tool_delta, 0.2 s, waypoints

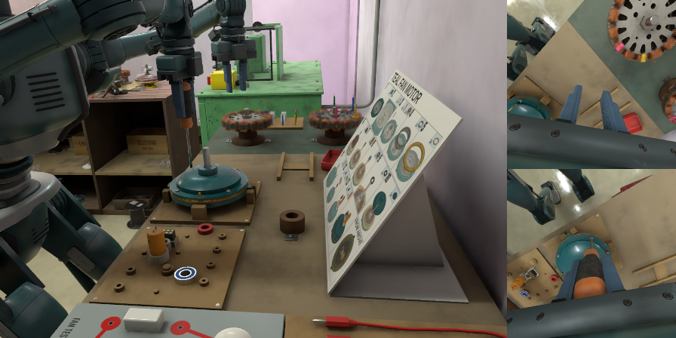R -161 197 883, -1 100 0, 38 0 92, 29. L -56 190 1108, 0 100 0, 89 0 45, 30. Base. Camera 386, -2 36 93, 100 5 0

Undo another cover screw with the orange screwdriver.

R499501497500500423472 L500501499 B500500500
